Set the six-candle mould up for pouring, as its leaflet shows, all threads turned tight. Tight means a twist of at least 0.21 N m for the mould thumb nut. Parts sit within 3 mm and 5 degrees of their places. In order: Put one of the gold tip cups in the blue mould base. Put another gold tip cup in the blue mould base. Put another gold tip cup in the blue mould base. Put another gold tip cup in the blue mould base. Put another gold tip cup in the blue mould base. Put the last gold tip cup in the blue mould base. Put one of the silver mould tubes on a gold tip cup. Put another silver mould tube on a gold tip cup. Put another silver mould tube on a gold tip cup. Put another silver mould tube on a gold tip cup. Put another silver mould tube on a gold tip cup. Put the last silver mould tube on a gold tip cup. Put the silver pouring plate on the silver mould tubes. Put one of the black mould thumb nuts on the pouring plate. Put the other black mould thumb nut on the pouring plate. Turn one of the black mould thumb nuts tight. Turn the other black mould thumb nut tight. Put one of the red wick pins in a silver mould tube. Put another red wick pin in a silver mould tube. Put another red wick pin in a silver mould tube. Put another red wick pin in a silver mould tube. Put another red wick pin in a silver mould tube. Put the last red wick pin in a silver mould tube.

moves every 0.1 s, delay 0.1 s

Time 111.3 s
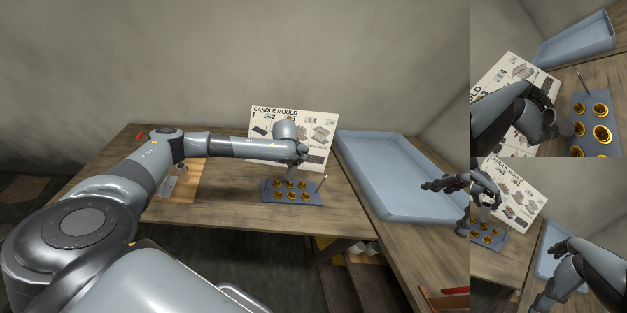C545 R622588294500600500532500595096t517487622i529606623m506607625r482607621e616554181 L563623363500600500418500442031t517478623i526430624m506430624r487458557e454572332 E527545

L529504492e528504495
L515507496e514504496
L505505499e505502498
Le500500500
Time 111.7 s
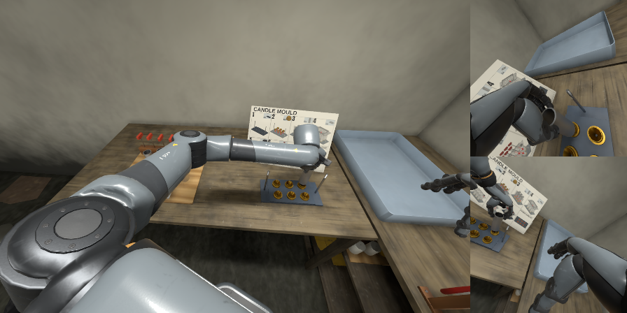C545 R622588294500600500532500595096t517487622i529606623m506607625r482607621e616554181 L577625359499600499419499442031t517478623i526430624m506430624r487458557e467574331 E527545

L499500500500500499500
hold
hold
hold
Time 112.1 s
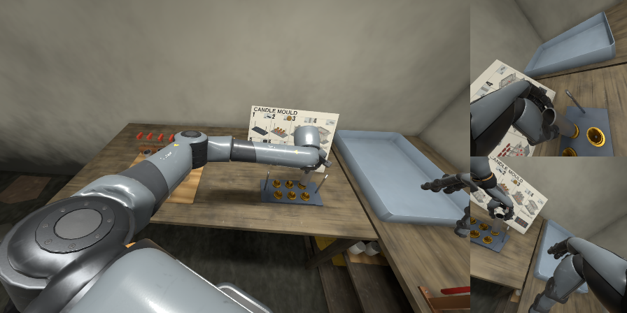C545 R622588294500600500532500595096t517487622i529606623m506607625r482607621e616554181 L577626359500600500419500442031t517478623i526430624m506430624r487458557e467574330 E527545

L499504499501500500500
L499508498501500499500
L500509498
L500508499
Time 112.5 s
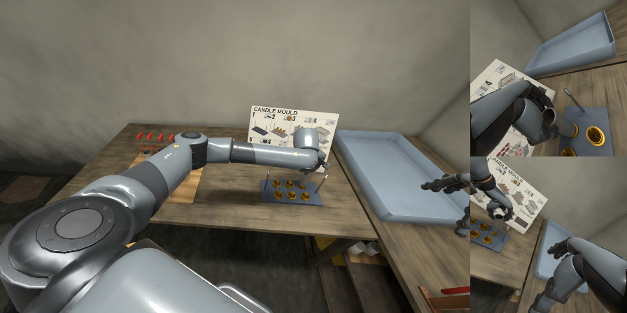C545 R622588294500600500532500595096t517487622i529606623m506607625r482607621e616554181 L577627358501600500419501441031t517478623i526430624m506430624r487458557e467575330 E527545

L500508500
L500507500
L500504500
L500502499
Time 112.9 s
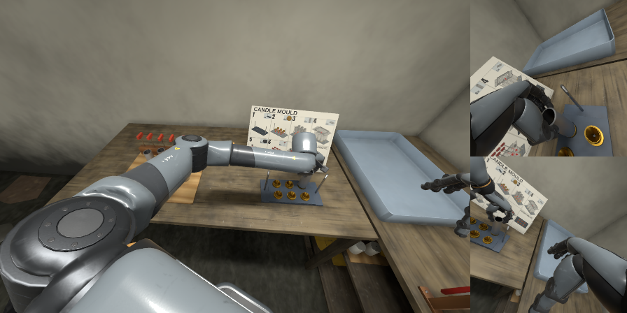C545 R622588294500600500532500595096t517487622i529606623m506607625r482607621e616554181 L577631358501600500419501441031t517478623i526430624m506430624r487458557e467577329 E527545

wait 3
Lt501491499i500505499m500504499
Lt500501500i500501500m500501500
Li500499500m500499500
Lt500501500i500498500m500498500
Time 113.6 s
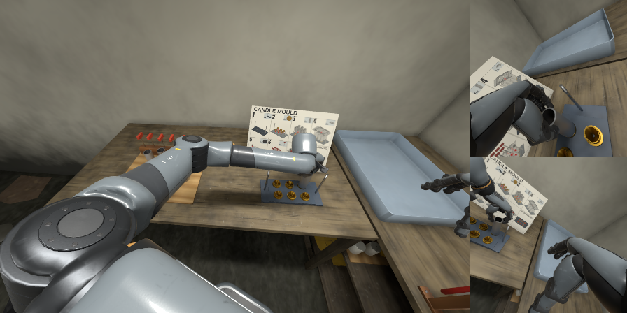C544 R622588294500600500532500595096t517487622i529606623m506607625r482607621e616554181 L577631358501600501419501442033t517479623i526430625m506429624r487458557e467577329 E527545

Lt500501500i500497500m500497500
Lt500502500i500497500m500497500
Lt500507500i501493500m500493500r500501504
Lt500505500r500501505
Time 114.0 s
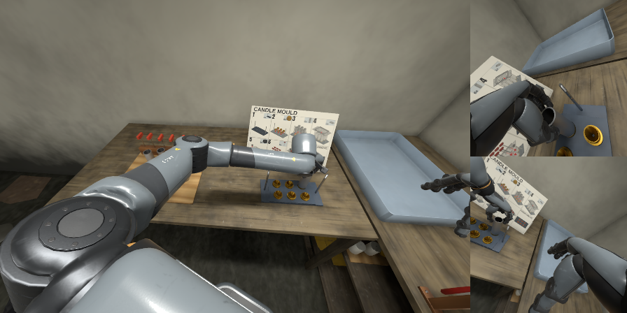C545 R622588294500600500532500595096t517487622i529606623m506607625r482607621e616554181 L577632358501600500419501442038t517481623i526426625m506426625r487458557e467577329 E527545

Lt500504500r500501505
Lr500501505
Lr500501505
hold
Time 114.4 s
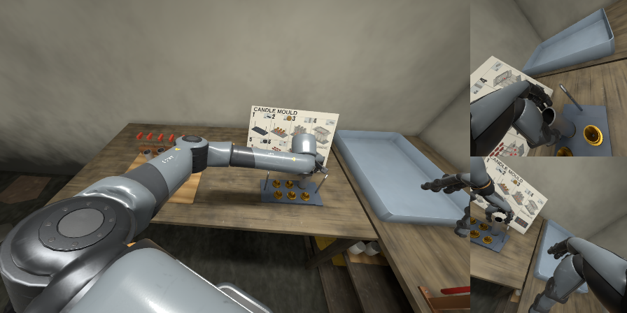C545 R622588294500600500532500595096t517487622i529606623m506607625r482607621e616554181 L577632358501600500419501442049t517486623i526421625m506421625r487460564e467577329 E527545

hold
hold
L499495500
L499485501
L494475501
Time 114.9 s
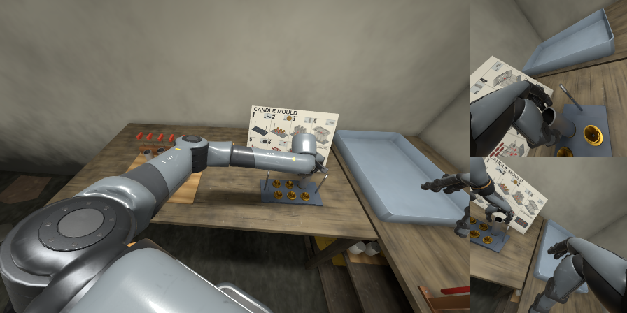C545 R622588294500600500532500595096t517487622i529606623m506607625r482607621e616554181 L577631358501600501419501442049t517486623i527421625m506421625r487460566e467577329 E527545

L485467501
L472468503
L459478504e460486507
L451489504
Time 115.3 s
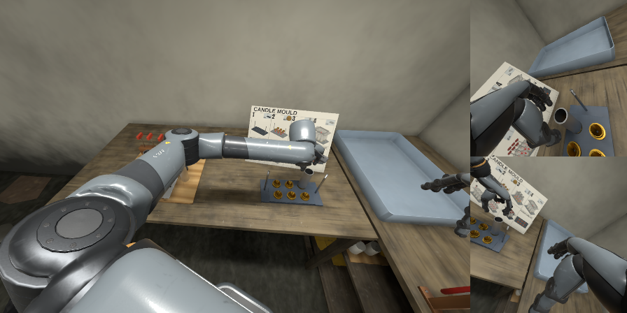C544 R622588294500600500532500595096t517487622i529606623m506607625r482607621e616554181 L571618359501600501419502442049t517486623i527421625m506420625r487460566e459572332 E527545

L448497505
L448502505500501501500
L448505504
L448506504
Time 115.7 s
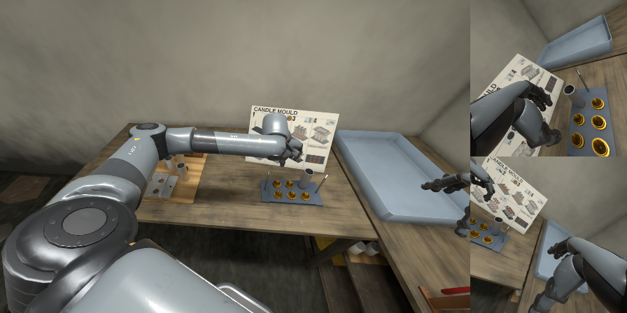C545 R622588294500600500532500595096t517487622i529606623m506607625r482607621e616554181 L549615361501600502419502442049t517486623i527421625m506420625r487460566e438568332 E527545

L448506504
L449505505499501501500e457481483
L449505505
L448505505
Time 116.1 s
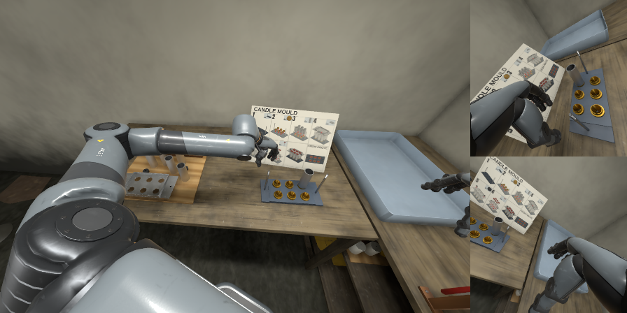C545 R622588294500600500532500595096t517487622i529606623m506607625r482607621e616554181 L526618363501600502418501443049t517486623i527421625m506420625r487460566e418563326 E527545

L448506504499500500500
L449506504499501500500
L449505505
L449505505
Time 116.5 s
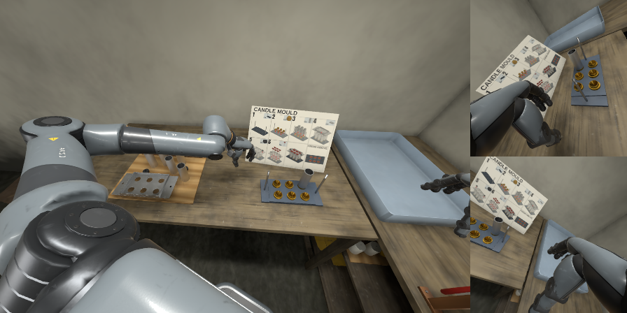C545 R622588294500600500532500595096t517487622i529606623m506607625r482607621e616554181 L503620365501600501417501444049t517486623i527421625m506420625r487460566e402553315 E527545

L450505505
L449505505499500501500
L448505505
L448506505
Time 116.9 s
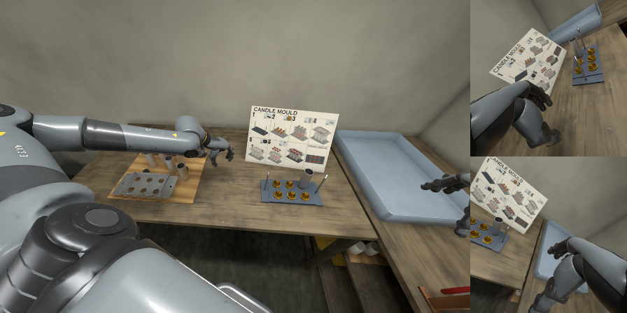C545 R622588294500600500532500595096t517487622i529606623m506607625r482607621e616554181 L480622368501600501417501444049t517486623i527421625m506420625r487460566e394540304 E527545

L448506505500501500500
L448505505
L448505505499500501500
L451505505
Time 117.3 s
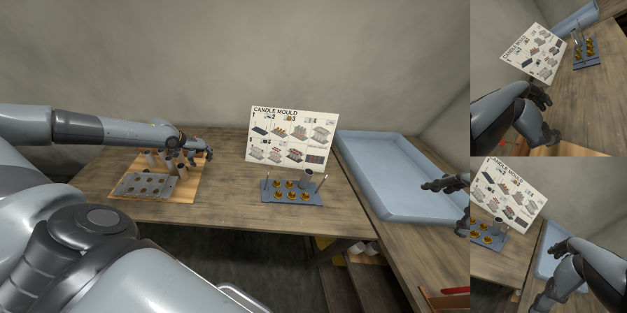C545 R622588294500600500532500595096t517487622i529606623m506607625r482607621e616554181 L457624370501600501417501445049t517486623i527421625m506420625r487460566e392530296 E527545

L455504505
L464505503
L477507501
L488507501
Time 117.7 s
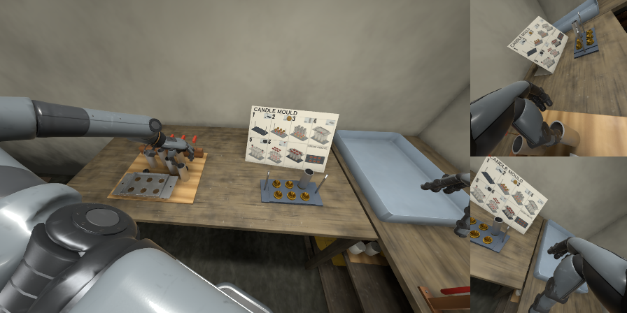C545 R622588294500600500532500595096t517487622i529606623m506607625r482607621e616554181 L438627372500600500417500445049t517486623i527421625m506420625r487460566e391527293 E527545

hold
hold
hold
hold
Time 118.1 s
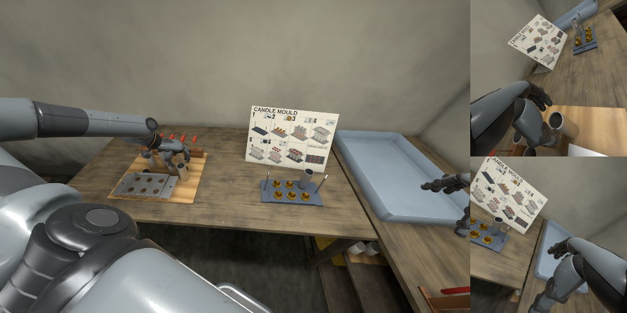C545 R622588294500600500532500595096t517487622i529606623m506607625r482607621e616554181 L435628372500600500417500445049t517486623i527421625m506420625r487460566e391528293 E527545

hold
L501507499
L501514498
L500515499
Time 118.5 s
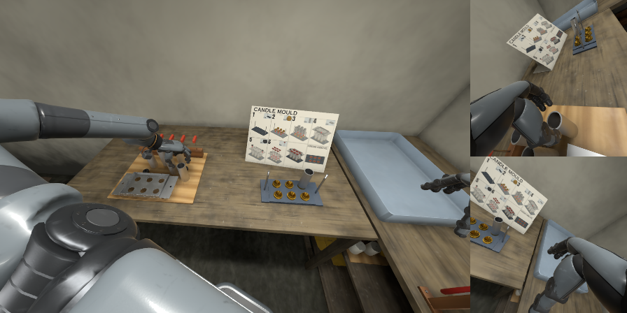C544 R622588294500600500532500595096t517487622i529606623m506607625r482607621e616554181 L436630372500600500417500445049t517486623i527421625m506420625r487460566e391529294 E527545

L500511500
L500506499
hold
L500500500
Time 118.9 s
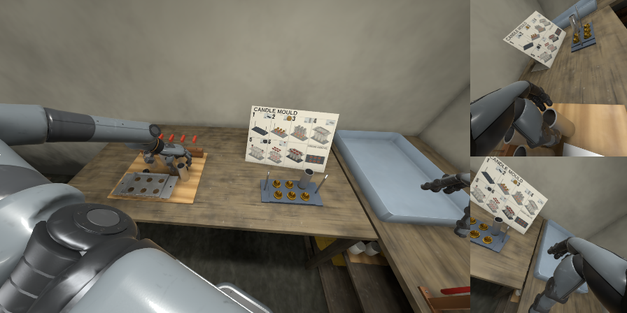C545 R622588294500600500532500595096t517487622i529606623m506607625r482607621e616554181 L435634372500600500417500445049t517486623i527421625m506420625r487460566e391531296 E527545

hold
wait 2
Lt500495500i500505500m500505500
hold
Lt500495500m500505500
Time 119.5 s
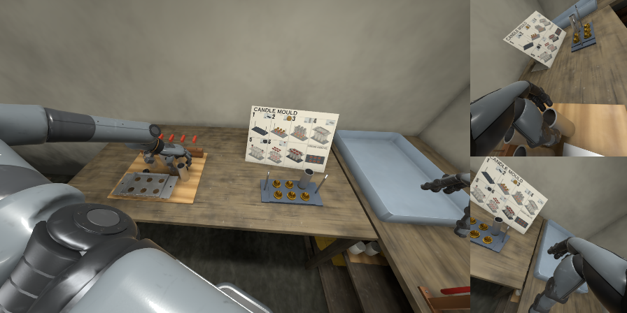C545 R622588294500600500532500595096t517487622i529606623m506607625r482607621e616554181 L435635372500600500417500445045t517484623i526423625m506423625r487460566e391531296 E527545

Lt500496500i500505500m500505500
Lt500496500i500505500m500505500
Li500505500m500505500
Lt500501500i500505500m500505500
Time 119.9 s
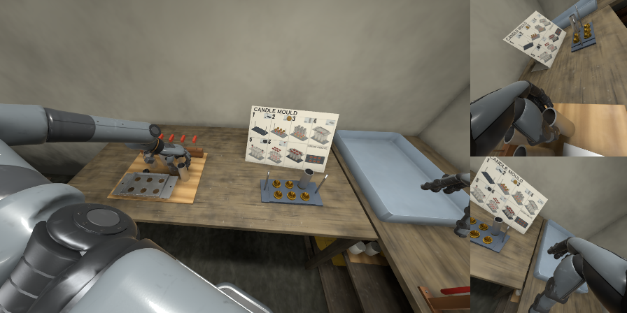C545 R622588294500600500532500595096t517487622i529606623m506607625r482607621e616554181 L436635372500600500417500445035t517480623i526428625m506429625r487460566e391531296 E527545

Lt501497500i500501500m500501500
Lt501488498i500504499m500503498r500499498
L500500500500501500500t502480496i500506498m500505497r500500497
L500497500t501481496i499508498m500507497
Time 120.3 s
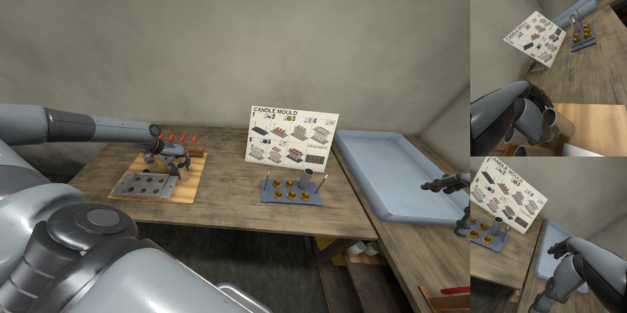C545 R622588294500600500532500595096t517487622i529606623m506607625r482607621e616554181 L435635372500600500417500445033t517479624i526430625m506430624r487460566e391531296 E527545

L500491500t501482496i499510498m500509498r500500497
L504484500r500500497
L511478501500499500500
L523478504m500509497r500500497
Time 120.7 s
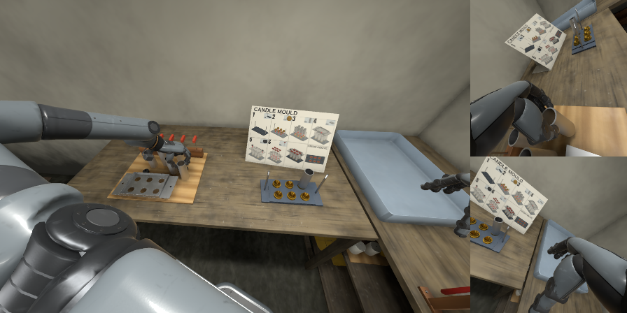C545 R622588294500600500532500595096t517487622i529606623m506607625r482607621e616554181 L437630372500600500416500445031t517478623i526430625m506430625r487460562e391529294 E527545

L538483507500498500500
L548491509500497500500
L551496509500496500500r500499498
L552499508500496499500
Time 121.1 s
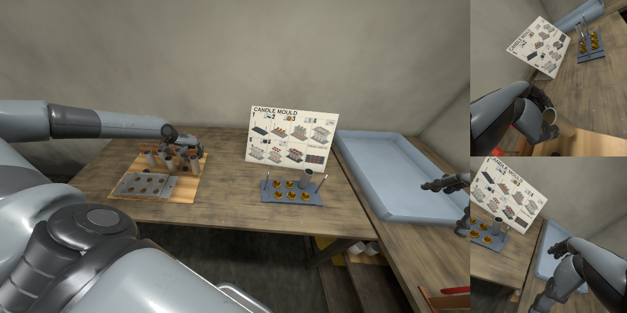C545 R622588294500600500532500595096t517487622i529606623m506607625r482607621e616554181 L454624375499600499418499442031t517478623i526430625m506430624r487460559e392531296 E527545

L553499508501496499500
L553499507501495499500r500499498e511525524
L552499506501494500500e513526524
L553499504501494500500e515529524
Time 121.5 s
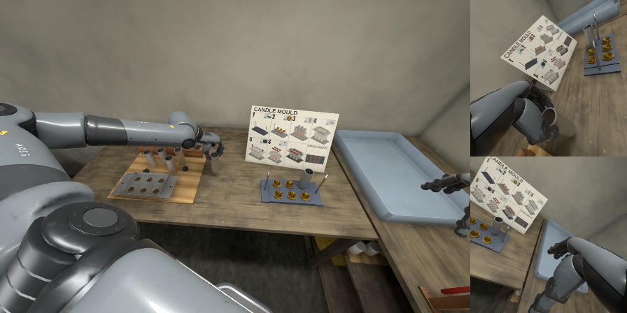C545 R622588294500600500532500595096t517487622i529606623m506607625r482607621e616554181 L477623378500600499423500437031t517478623i526430625m506430624r487458557e395541306 E527545

L552500501500494500500e520529525
L552499499501494500500
L551499497501494500500
L552499493501495499500
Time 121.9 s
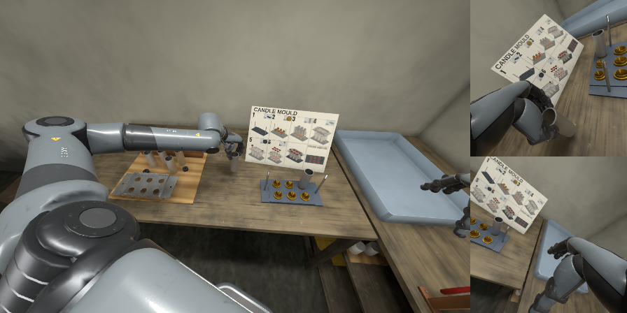C545 R622588294500600500532500595096t517487622i529606623m506607625r482607621e616554181 L500624378499600500429499430031t517478623i526430625m506430624r487458556e404555317 E527545

L552500490500495499500
L551500488500494500500
L550499486501495500500e538519517
L550499484501495500500e540515515
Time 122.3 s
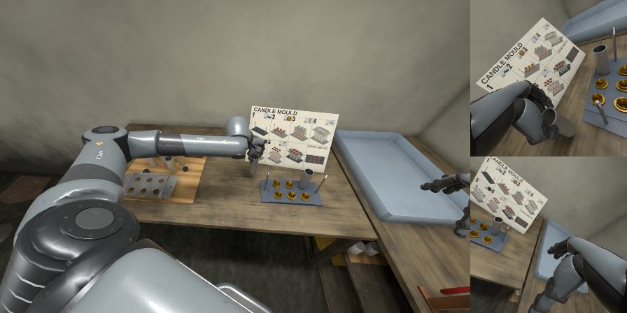C545 R622588294500600500532500595096t517487622i529606623m506607625r482607621e616554181 L523624374500600499435499424031t517478623i526430625m506430624r487458556e418566325 E527545

L548499483500495500500
L549499481500496499500
L548499481501496500500
L546499482501497500500
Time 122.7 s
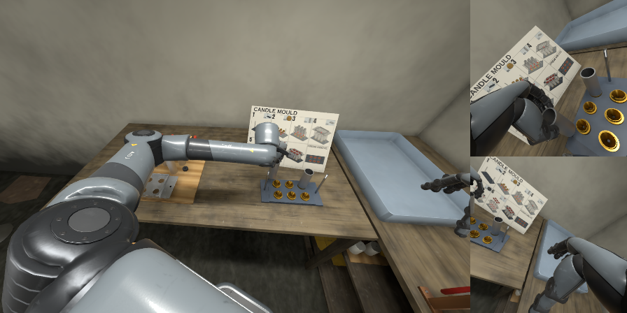C545 R622588294500600500532500595096t517487622i529606623m506607625r482607621e616554181 L544623366500600499441500419031t517478623i526430625m506430624r487458556e437573330 E527545

L543500483500498500500e541505502
L534502487e532503500
L520505492e519503499
L509506496
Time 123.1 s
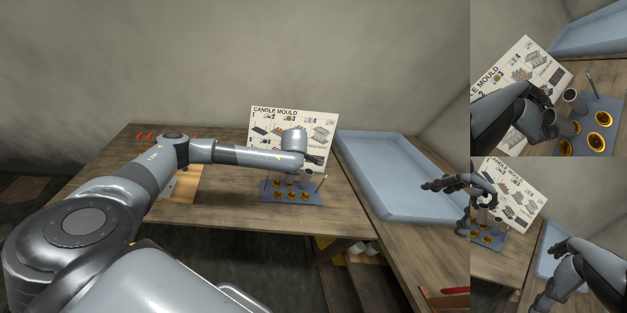C545 R622588294500600500532500595096t517487622i529606623m506607625r482607621e616554181 L561624360499600500443499418031t517478623i526430625m506430624r487458556e454576331 E527545

hold
L500500500500500499500
hold
hold
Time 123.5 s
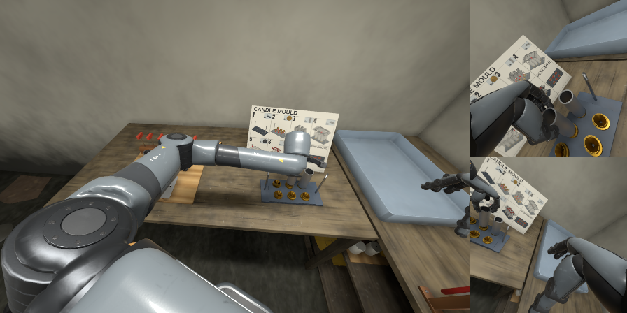C545 R622588294500600500532500595096t517487622i529606623m506607625r482607621e616554181 L562625359500600500443500418031t517478623i526430625m506430624r487458556e457576331 E527545

hold
L499504501
L499508501501500499500
L499509501
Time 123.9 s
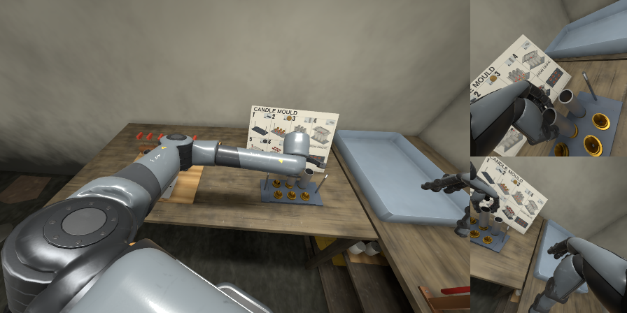C545 R622588294500600500532500595096t517487622i529606623m506607625r482607621e616554181 L562626359500600500443500418031t517478623i526430625m506430624r487458556e457577331 E527545

L500508500
L500508499
L500507499
L500504500
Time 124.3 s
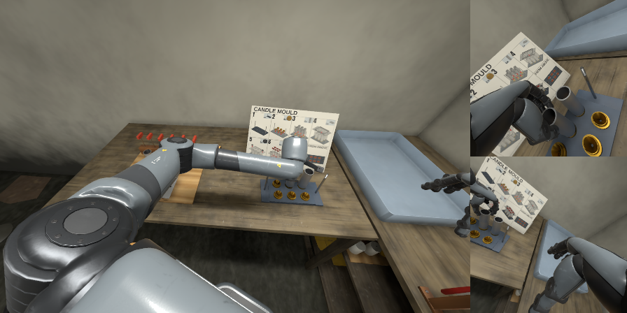C545 R622588294500600500532500595096t517487622i529606623m506607625r482607621e616554181 L562630359501600501443501418031t517478623i526430625m506430624r487458556e456579330 E527545

L500502501
hold
L499501500
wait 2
Lt501486497i500507498m500507498r500499500
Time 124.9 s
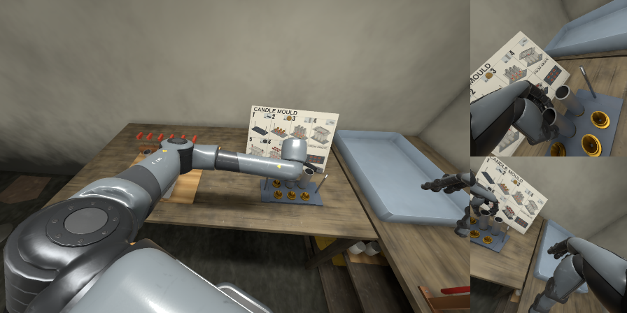C544 R622588294500600500532500595096t517487622i529606623m506607625r482607621e616554181 L562631359501600501443501418033t516478623i526429624m506430624r486457556e456579330 E527545

Lt500495499i500502499m500502499r500499500
Lt500501500i500499500m500499500r500501500
Lt500501500i500499500m500499500r500501500
Lt500502500i500498500m500498500
Lt500502500i500498500m500498500
Lt500506500i501494500m500494500r500500502
Lt500506500i501493500m500493500r500501505
Lr500502506
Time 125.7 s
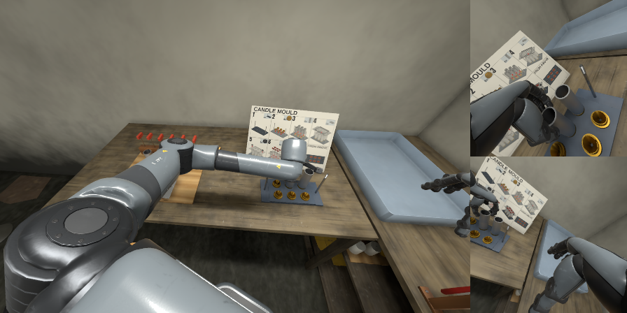C545 R622588294500600500532500595096t517487622i529606623m506607625r482607621e616554181 L562631359501600501443501418039t516482623i526426625m506426625r487458557e456579330 E527545

Lr500502506
Lr500500505
Lr500500504
L500498500
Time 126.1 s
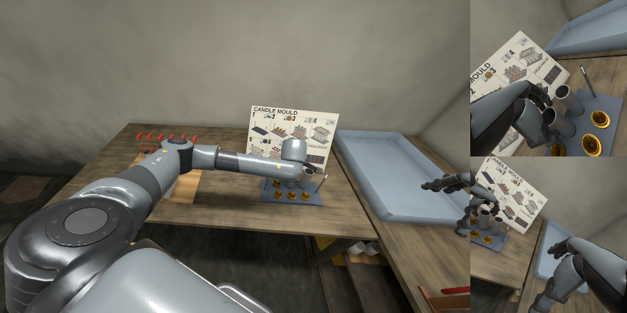C545 R622588294500600500532500595096t517487622i529606623m506607625r482607621e616554181 L562631359501600501443501418049t516486623i527420625m506421625r487460564e456579330 E527545

L500490500
L498479500r500500501
L489470502500501500500
L478465503500503500500e476481506
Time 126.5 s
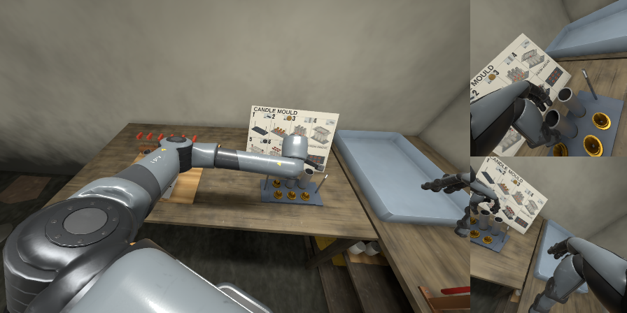C545 R622588294500600500532500595096t517487622i529606623m506607625r482607621e616554181 L562627359501600501443501418050t516486623i527420624m506421625r487460566e456578330 E527545

L464473506499504500500e463481504
L453484508499505500500
L448495508500507501500
L447501508500508501500
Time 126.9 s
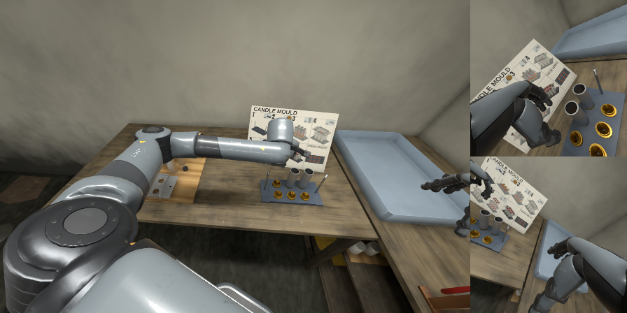C545 R622588294500600500532500595096t517487622i529606623m506607625r482607621e616554181 L547615362502600500439501421050t516486623i527420624m506421625r487460567e440571332 E527545

L447504508499508501500
L448505508499508500500
L447505508499509500500e455475479
L448505508500510501500e462471479
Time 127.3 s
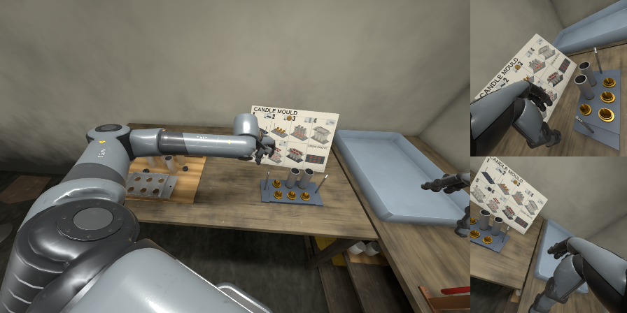C545 R622588294500600500532500595096t517487622i529606623m506607625r482607621e616554181 L524616366501600500429501429050t516486623i527420624m506421625r487460567e418565325 E527545

L448505509500510501500
L448506509499510500500
L448505509499509500500
L447505509500509501500
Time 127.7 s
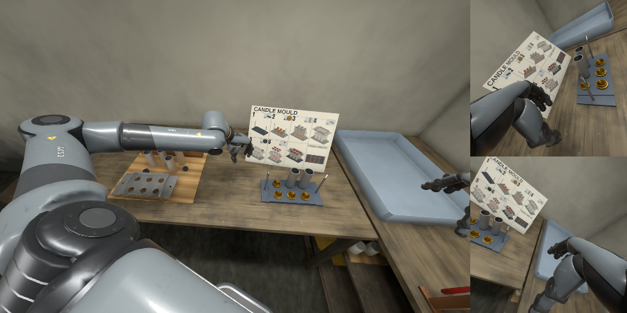C545 R622588294500600500532500595096t517487622i529606623m506607625r482607621e616554181 L501618370501600500419501441050t516486623i527420624m506421625r487460567e402552315 E527545

L447505509500510501500
L448505509500510501500
L448506509499510501500
L448506509499510501500
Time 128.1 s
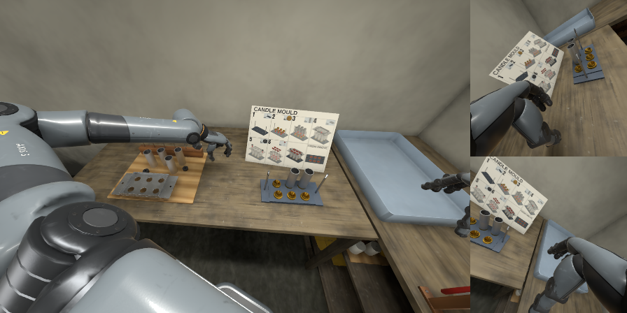C545 R622588294500600500532500595096t517487622i529606623m506607625r482607621e616554181 L478620374500600501412501453050t516486623i527420624m506421625r487460567e395541306 E527545

L448505509499510500500
L448504508500509500500
L448505508500509501500
L448505508499508501500
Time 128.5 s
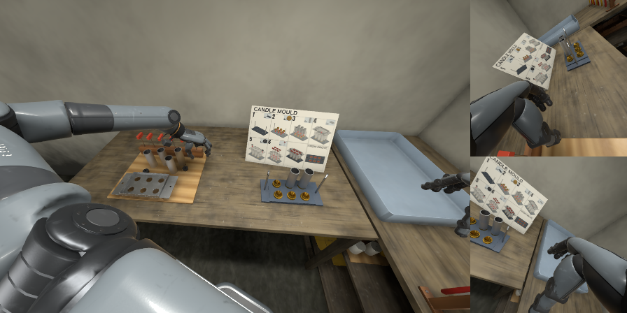C545 R622588294500600500532500595096t517487622i529606623m506607625r482607621e616554181 L455622378501600501406501467050t516486623i527420624m506421625r487460567e393537301 E527545

L448505508499507500500
L448506508499507500500
L451506508500506501500
L458505507500504501500
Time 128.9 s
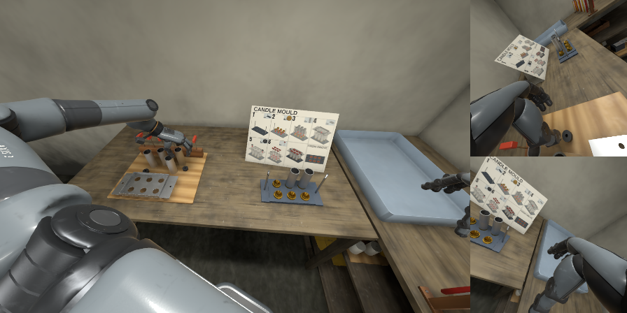C545 R622588294500600500532500595096t517487622i529606623m506607625r482607621e616554181 L432625381501600500403501478050t516486623i527420624m506421625r487460567e393538302 E527545

L470506505
L483507503
L493505501
hold
